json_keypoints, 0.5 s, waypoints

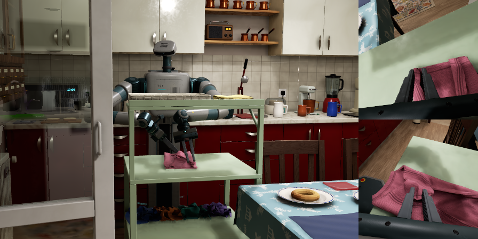R 543 -36 848, -9 70 -71, 99 12 0, 20. L 780 3 844, 57 9 -82, -15 -96 -21, 20. Base. Camera 2793 -467 1301, -97 20 -12, 20 98 1
{"right": {"points": [553.6, -120.0, 933.0, 523.2, -38.2, 848.3, 563.1, -33.2, 848.4]}, "left": {"points": [711.9, -7.7, 942.0, 776.7, -16.2, 839.3, 782.9, 22.8, 848.0]}, "base": [0.0, 0.0, 0.000]}

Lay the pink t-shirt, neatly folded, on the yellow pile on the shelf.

{"right": {"points": [518.7, -93.5, 1011.0, 498.4, -27.7, 910.7, 538.7, -27.8, 910.5]}, "left": {"points": [693.7, 65.9, 994.7, 744.2, 22.3, 893.0, 750.4, 61.8, 887.2]}, "base": [0.0, 0.1, 0.000]}
